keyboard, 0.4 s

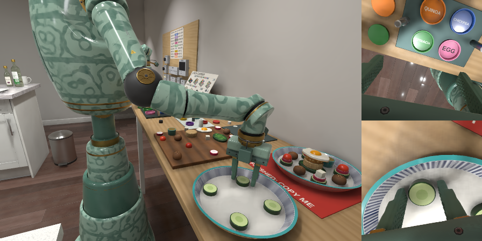R 196 333 461, -1 100 1, 84 1 -54, 46. L -230 165 1241, 0 100 0, 44 0 -90, 110. Base. Camera 357, 1 32 95, 100 -2 0

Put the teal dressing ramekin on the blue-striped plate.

R> a2 r21 w3
